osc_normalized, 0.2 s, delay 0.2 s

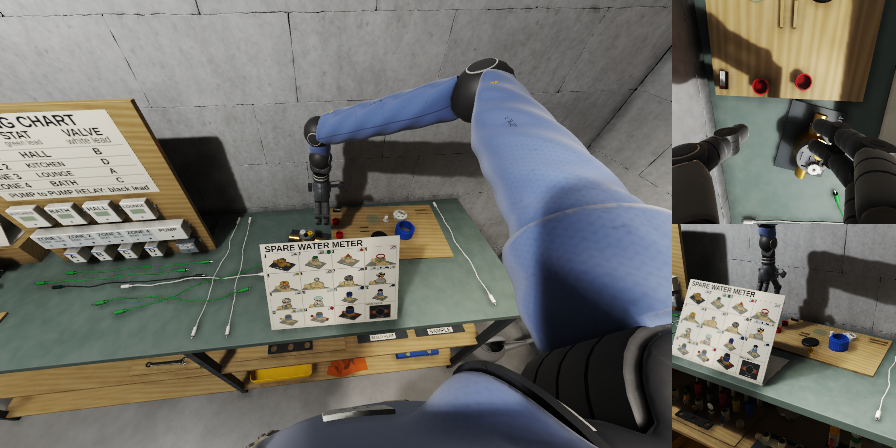R 850 -173 125, 3 0 -100, -97 24 -3, 81, tips 0 -58 177, 15 46 178, -15 44 178. Base. Head -16 46. Camera 136 -28 820, 66 -19 -72, -28 -96 0

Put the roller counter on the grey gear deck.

[0.061, -0.062, -0.008, 0.012, -0.010, -0.261, 0.30, 0.000, 0.053, 0.000, 0.000, 0.000, 0.000, 0.000, 0.000, 0.000, 0.000, 0.000, 0.000, 0.000, 0.000]
